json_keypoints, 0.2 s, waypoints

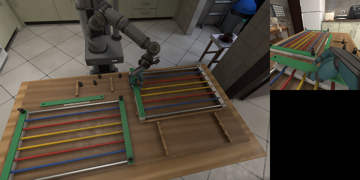R 589 191 61, 73 -1 -68, 0 -100 1, 10, tips 13 23 104, 13 55 105, 5 35 57. Base. Camera 971 75 612, -56 16 -82, 19 98 6
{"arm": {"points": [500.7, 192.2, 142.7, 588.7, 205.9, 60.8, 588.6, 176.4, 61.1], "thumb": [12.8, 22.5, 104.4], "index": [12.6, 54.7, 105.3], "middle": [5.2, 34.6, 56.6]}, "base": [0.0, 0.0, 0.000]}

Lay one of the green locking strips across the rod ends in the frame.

{"arm": {"points": [500.3, 193.0, 134.8, 588.6, 202.0, 53.3, 588.7, 182.1, 53.7], "thumb": [13.7, 30.6, 102.5], "index": [13.6, 46.7, 103.0], "middle": [5.1, 34.6, 56.8]}, "base": [0.0, 0.1, 0.000]}
